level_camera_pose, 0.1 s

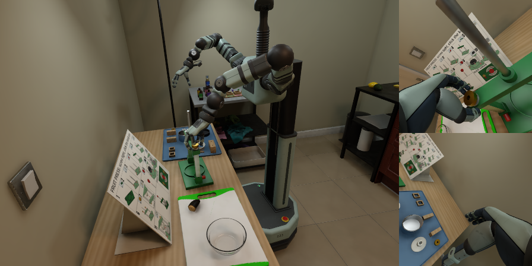R -134 371 1413, -3 99 -11, -91 -8 -41, 81, tips 13 -10 103, 18 89 104, 3 90 105, -11 90 102. L -51 479 840, -1 100 0, 88 1 48, 41, tips 12 -13 104, 20 -66 105, 6 -66 105, -8 -34 55. Base. Camera 1529, -3 45 89, 100 7 0
R466593603497599489409492459081t500500500i500500500m500500500r500500500 L487620460499600500588501548041t500500500i500500500m500500500r500500500 B500500500

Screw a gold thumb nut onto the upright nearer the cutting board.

L487620460499600500588501548039t500498500i500502500m500501500
